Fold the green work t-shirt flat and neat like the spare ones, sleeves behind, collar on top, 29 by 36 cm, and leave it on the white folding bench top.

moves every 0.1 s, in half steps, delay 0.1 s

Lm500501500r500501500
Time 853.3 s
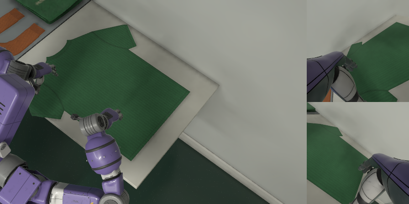C559 R483855426500600500555500583096t515488623i521606624m504606625r487607622e494845346 L417857475500600500445500416096t515512623i521394624m504394625r487393622e336826486

R502506500t500503501i500498501m500499500r500498500 L498506500t500497501i500502501r500502500
R508518500t500508502i500496501m500498500r500496500 L495516503t500492502i500504501m500502500r500504500
R512528499t500501500i500499500m500499500 L493526506t500499500i500501500m500501500
R516532501500502500500t500509502i500495501m500495500r500496500 L491532506500502500500t500492502i500505501m500505500r500504500
R518536500t500501500i500497500m500497500r500498500 L489536505t500499500i500503500m500503500
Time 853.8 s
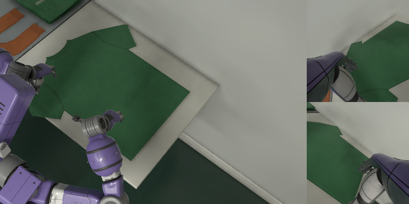C559 R485859426500600500555500583096t515493624i521603625m504605625r488603622e494847344 L416861475500600500445500417096t515508624i521397625m504396625r488397622e335828487

R518540500t500502500m500500501r500496500 L487538507t500497501i500503501m500500501r500505500
R520546500t500508501i500495501m500499500r500496500 L487542507t500490501i500506501m500501500
R520546500500502500500t500501500i500497500m500497500r500498500 L487544507500502500500t500498499i500503500m500504500r500503500
R522548499t500502500i500496500m500491500r500495500 L486546509i500502499m500509499r500504500
R522550499500502500500t500500499i500497500m500495500 L486548509500502500500t500502499i500501499m500505500r500504500
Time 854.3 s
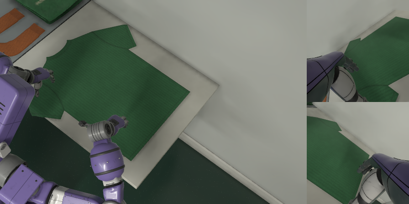C559 R490870427500600500556500583084t515499625i521595626m504600626r488598622e494851339 L413871477500600500444500417082t515500625i521405626m504401625r488403622e331834489

R525554501i500496500m500496500r500495500 L484552510t500497500i500504500m500505500r500505500e476524503
R527554500500502500500t500502500i500496500m500495500r500495500 L484552510500502500500t500495500i500505500m500505500r500505500
R526554498t500503500r500495500 L483552508i500505500m500505500r500505500
R526554498t500504500i500496500m500495500r500495500 L483554508t500496500i500504500m500505500r500505500
R525554501502502500500t500509500i500496500m500495500r500495500 L486552509500502500500t500496500i500505500m500505500r500505500
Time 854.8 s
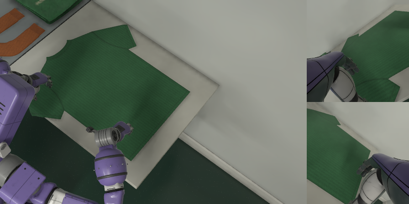C559 R496883426500600500557500582073t515502625i521590626m504591626r488589622e492855335 L408885479500600500442500418071t515497625i521411625m504410625r488411621e325841490

R525554501t500509500i500496500m500495500r500495500 L486552509t500495500i500505500m500505500r500505500
R525554501500502500500t500509500i500496500m500495500r500495500 L484552510500502500500t500491500i500505500m500505500r500505500
R524552499500502500500t500503500i500496500m500495500r500495500 L484550510t500496500i500505500m500505500r500505500
R524552499t500502500i500491500m500495500r500495500e497506497 L484550510500502500500t500496500i500505500m500505500r500505500e479522496
R524550499500502500500t500503500i500495500m500494500r500495500e499504494 L485548507t500496500i500505500m500505500r500505500
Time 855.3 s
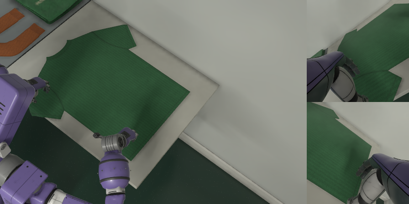C559 R502897427500600500559500581055t515513625i521583626m504583626r488581622e491857332 L404898482500600500441500419055t515488625i521419625m504418625r488419622e319849490

R523548501i500495500m500494500r500495500 L487546507500502500500i500505500m500505500r500505500
R521544502t500504500i500494500m500494500r500495500 L487544507t500496500i500505500m500505500r500505500
R518542500500502498500t500504500m500494500r500495500 L488540509t500496500i500505500m500505500r500505500
R518538498t500504500i500495500m500494500r500496500 L487536507t500496500i500505500m500505500r500504500
R516532501t500505500i500496500m500495500r500496500 L491532506500502500500t500496500i500505500m500505500r500503500
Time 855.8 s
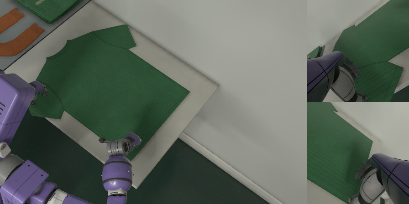C559 R508909427500600499560500580041t515518625i521573626m504574626r488573622e491859331 L401909484500600500440500420041t515482625i521427625m504426625r488427622e315855489

R515530501t500505500 L491528506t500495500
R508522500t500505499i500496499m500498499 L495520503t500495500
Rt500509498i500495499m500497499 L496510501t500495499i500503500m500502500
Rt500501500i500501500m499500500 Lt500498500i501500500m500501500
Ri500502500m500501500 L500500500i500499500
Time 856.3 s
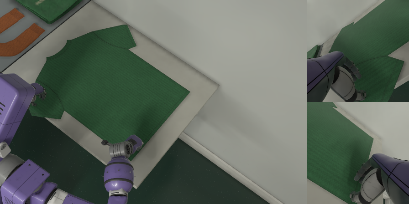C559 R510914427500600499560500580025t515527624i521567625m504568625r488570622e491860332 L399914484500600500440500420029t516475624i521432625m504431625r488430622e312858488

hold
R502502500 L502502500
R502506500 L502506500
R502512498 L500512500
R502516498 L500516500
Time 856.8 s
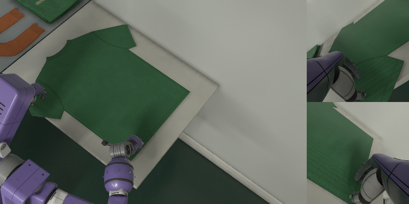C559 R511915427500600500560500580030t515524625i521569625m504570625r488570622e491860332 L400915484500600500440500420030t515476625i521430625m504431625r488430622e313859488

R502518498 L502518500
R502520498 L502518500
R500520498 L502520498
R500518498 L502518498e502504502
R502516498 L502516498e502502502
